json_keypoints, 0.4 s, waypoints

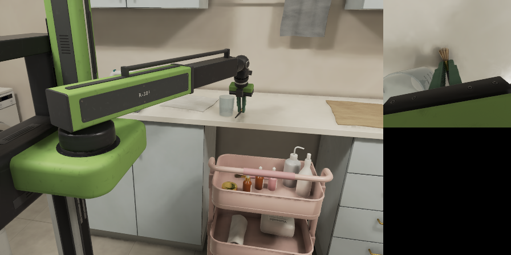R 427 808 941, 6 29 -96, 98 -21 0, 10. Camera 458 -654 1408, -18 91 -37, 98 20 1
{"arm": {"points": [419.6, 773.6, 1056.1, 412.1, 811.1, 941.3, 441.7, 804.8, 941.3]}}

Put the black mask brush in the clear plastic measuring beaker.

{"arm": {"points": [423.1, 776.6, 1060.8, 423.3, 819.1, 948.1, 443.1, 814.6, 948.3]}}
